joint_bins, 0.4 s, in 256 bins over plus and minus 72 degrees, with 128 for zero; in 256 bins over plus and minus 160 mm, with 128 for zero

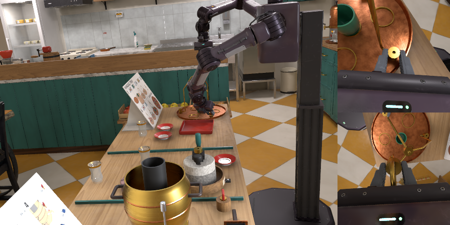R joints 128 48 -125 110 -76 21 -132, 464 -247 327, 1 0 -100, 99 15 1, 32. L joints 68 9 -117 66 -24 26 -136, 422 -122 36, -25 -66 -70, -94 34 1, 23. Torso joints 819. Base. Camera 87 1716 651, 29 -91 -30, -96 -28 -10

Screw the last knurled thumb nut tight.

128 128 128 128 128 128 128 50 130 121 123 118 125 141 121 88 128 128 128 128
